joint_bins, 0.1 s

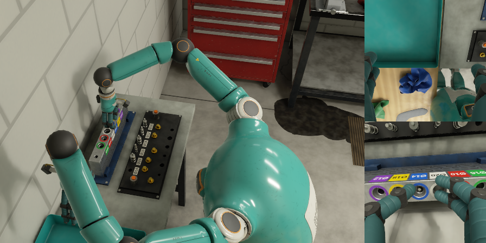R joints 133 58 -109 79 120 -81 -52, 574 -198 137, 0 -1 -100, -4 100 -1, 26, tips 0 -22 145, 12 22 146, -12 20 146. L joints 138 74 -78 84 -62 115 -44, 469 257 335, 0 0 -100, 0 -100 0, 126, tips 0 75 145, 12 -74 147, -12 -74 147. Torso joints 427. Base. Camera 42 757 1305, 17 -65 -74, -97 -24 -1

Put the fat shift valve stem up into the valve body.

130 131 128 148 125 136 149 54 128 128 128 128 128 128 128 129 129 128 128 128 128 128 128 128 255 128 128 128 128 128 128 128 128 128 128 128 128 128
